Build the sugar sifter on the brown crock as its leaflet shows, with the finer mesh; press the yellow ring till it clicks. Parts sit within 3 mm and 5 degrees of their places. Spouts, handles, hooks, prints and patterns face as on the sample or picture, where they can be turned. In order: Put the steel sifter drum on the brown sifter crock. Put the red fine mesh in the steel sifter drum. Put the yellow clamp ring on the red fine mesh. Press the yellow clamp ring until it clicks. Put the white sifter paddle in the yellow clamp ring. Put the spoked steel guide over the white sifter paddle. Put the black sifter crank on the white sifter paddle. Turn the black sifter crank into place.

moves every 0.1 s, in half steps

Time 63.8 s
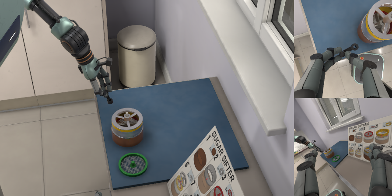C542 R487755424551507586580534450126t500425646i512574647m488574647e387722398 L466787576537593496485502401006t500513645i512489646m488489646e387689611

L550446435504516505500t500498499
L550450435504516505500t500495498i500503499m500504499
L549454437504516505500t500493498i500505499m500505499
L545466442504516505500t500493497m500506498
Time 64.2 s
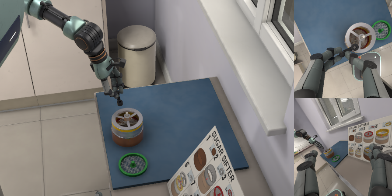C542 R487755424551507586580534450126t500425646i512574647m488574647e387722398 L477776562533594494473504404005t500512645i512489646m488490646e391701603

L536484454503512502500i500505498
L520502475502506501500t500495498i500505498m500505498
L505510491t500496499i500504499m500504499
L498508499t500497499i500503499m500503499
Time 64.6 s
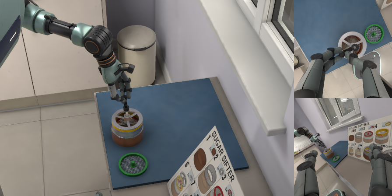C542 R487755424551507586580534450126t500425646i512574647m488574647e387722398 L482776555530595494467505406005t500512645i512490646m488490646e392712591

hold
Lt500497499i500502499
Lt500498499m500502499
L498500499i500501499
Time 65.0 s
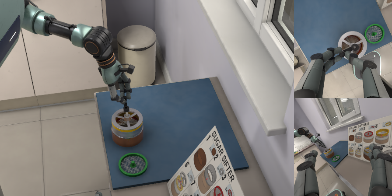C542 R487755424551507586580534450126t500425646i512574647m488574647e387722398 L482776555531595494467505406005t500512645i512490646m488490647e392712591

L500504500499498502500
L500508500499496502500
L497510500t500496499i500503499
L497512500m500503499
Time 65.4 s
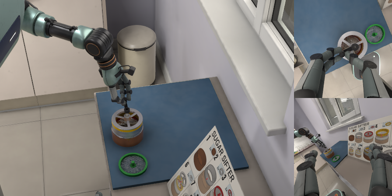C542 R487755424551507586580534450126t500425646i512574647m488574647e387722398 L482778555530595494469504405006t500512645i512489646m488490647e392713589

L497512500i500504499m500504499
L499512502
L499510502i500503499m500503499
L498510503t500498499
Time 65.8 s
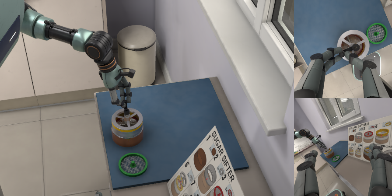C542 R487755424551507586580534450126t500425646i512574647m488574647e387722398 L482781555530595494469504405005t500512645i512489646m488490647e392714587

L498508503i500502499m500502499
Lt500499500i500502500
L499494502m500501500
L499492502i500503499m500502499
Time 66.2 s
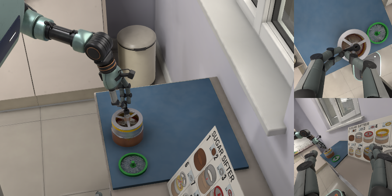C542 R487755424551507586580534450126t500425646i512574647m488574647e387722398 L482782555530595494469504405006t500512645i512489647m488490647e391714587

Li500502499m500501499
L498496499500498500500t500499499
hold
Li500501500
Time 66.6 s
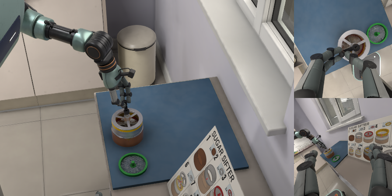C542 R487755424551507586580534450126t500425646i512574647m488574647e387722398 L482781555530595494469504405006t500512645i512489646m488490646e392714587

Lm500501500
Lt500499500
Lt500500501i500501500m500501500
Lt500502500i500499500m500499500
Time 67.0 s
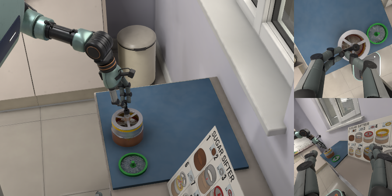C542 R487755424551507586580534450126t500425646i512574647m488574647e387722398 L482781555530595494469504405006t500513645i512489647m488489647e392714587

Lt500503500i500497500m500497500
Lt500504500i500495500m500495500
Lt500508500i500491500m500490500
Lt500507500i500490500m500490500
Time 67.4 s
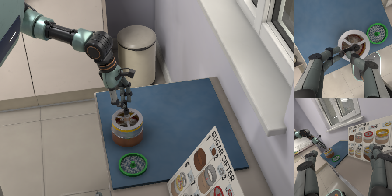C542 R487755424551507586580534450126t500425646i512574647m488574647e387722398 L482781555530595494469504405015t500517646i512484647m488485647e392714587

Lt500506500i500494500m500493500
Lm500497500
hold
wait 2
L499494502
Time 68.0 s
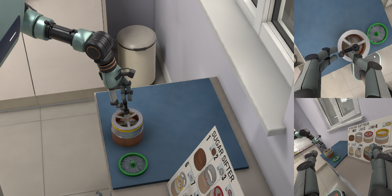C542 R487755424551507586580534450126t500425646i512574647m488574647e387722398 L482781555530595494469504405027t500523646i512479647m488478647e392714587

L499482502
L497474500
L497472500
L497478500
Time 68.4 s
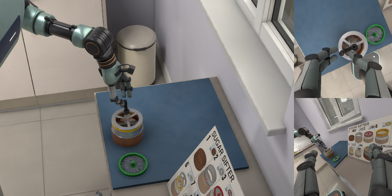C542 R487755424551507586580534450126t500425646i512574647m488574647e387722398 L482776555530595494469504405027t500523646i512479647m488478647e392712591

L498488499
hold
hold
hold
hold
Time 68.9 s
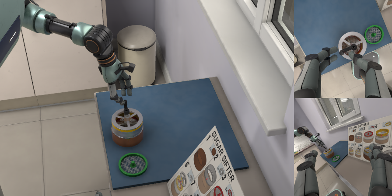C542 R487755424551507586580534450126t500425646i512574647m488574647e387722398 L482775555530595494469504405027t500523646i512479647m488478647e393712592

L499496494503500500500t500496500i500505500m500505500
L503492487504500501500t500495500
L505490481504500501500t500495500i500505500m500505500
L506492479507500501500t500495500i500506500m500505500
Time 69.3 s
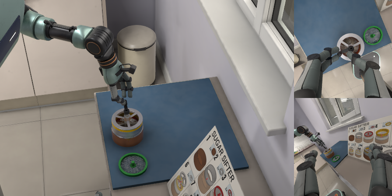C542 R487755424551507586580534450126t500425646i512574647m488574647e387722398 L483774552529596497469507405018t500518646i512483647m488483647e393715585

L505492481507500501500t500495500i500505500m500505500
L506492479507500501500t500495500i500506500m500505500
L505494481507500501500t500497500i500502500m500502500
L503496480507500501500t500494498i500505498m500505498
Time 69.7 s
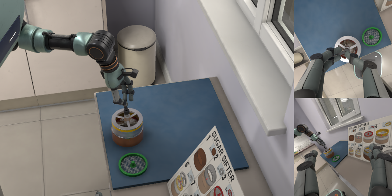C542 R487755424551507586580534450126t500425646i512574647m488574647e387722398 L485773548529596502469512406008t500513646i512488647m488488647e392721572

L503502482507500501500t500498500i500502500m500503500
L503510487509500502500t500495498i500505498m500504498
L499514494506500502500t500492497i500507498m500507498
L498518499504500501500t500501501i500499501m500500501
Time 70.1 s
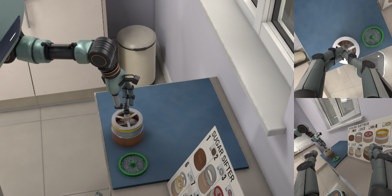C542 R487755424551507586580534450126t500425646i512574647m488574647e387722398 L485775546528596507469516406000t500506643i512494645m488493645e392724561

L499518502
L499514502
L497512500i500498500m500498500
L497512500500500500500m500499500
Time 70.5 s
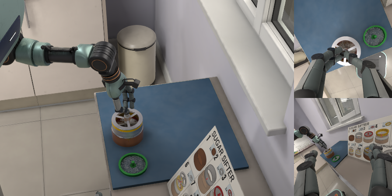C542 R487755424551507586580534450126t500425646i512574647m488574647e387722398 L485779546528596508469517406003t500511646i512490647m488491647e392725559

L498516499
L498520499
L499524502
L499526502
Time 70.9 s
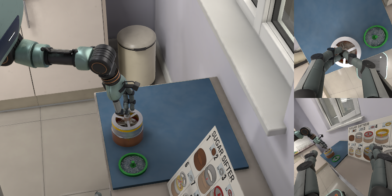C542 R486755424551507586580534450126t500425646i512574647m488574647e387721398 L486780545529595509469518407002t500508644i512490646m488488646e392725558

L499526502m500502500
L498524503t500504502m500503500
L498514503t500501501i500501500m500502500
L496504505t500497499i500504499m500504499
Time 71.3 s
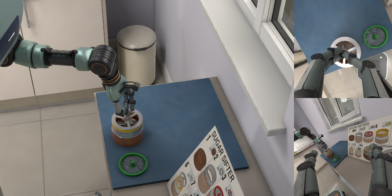C542 R487755424551507586580534450126t500425646i512574647m488574647e387722398 L486780545528596509469518407003t500509644i512490646m488487646e392725557

L498496503
L498484503
L498474503
L497470500t500505502i500497501m500500501
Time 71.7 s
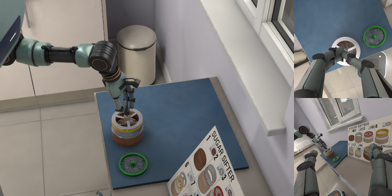C542 R487755424551507586580534450126t500425646i512574647m488574647e387722398 L486777545528596508469517406000t500506643i512494646m488491645e392725559

L497482500t500505502
L500492500
hold
hold
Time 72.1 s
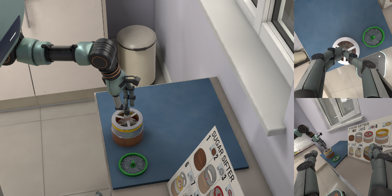C542 R487755424551507586580534450126t500425646i512574647m488574647e387722398 L486775545528596508469517406003t500510645i512491646m488490646e393725559

hold
hold
L498506503
L498512503
L498516503
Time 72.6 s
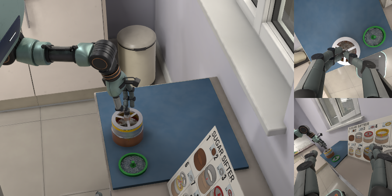C542 R487755424551507586580534450126t500425646i512574647m488574647e387722398 L486777546528596508469517406003t500511645i512491646m488490646e392725559

L498516503
L498514503
L499512502
L497516500
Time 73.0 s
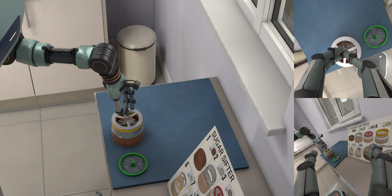C542 R487755424551507586580534450126t500425646i512574647m488574647e387722398 L486780546528596508469517406003t500510645i512491646m488490646e392725559

L497520500
L496526502m500501500
L498530503t500502501m500502500
L498526503
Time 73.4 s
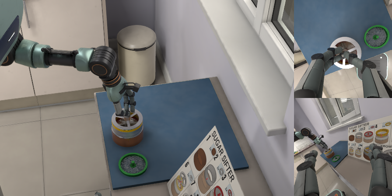C542 R486755424551507586580534450126t500425646i512574647m488574647e387721398 L486782545529595509469518407004t500510645i512491646m488488646e392725558

L495522504t500502502m500503501
L496510505
L496496505m500504501
L498486503
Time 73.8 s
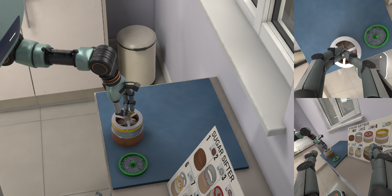C542 R487755424551507586580534450126t500425646i512574647m488574647e387722398 L486781546528596508469517406005t500512646i512491646m488490647e392725558

L498478503t500501501
L499470502t500499500m500501500
L497470500t500499499m500499500
hold
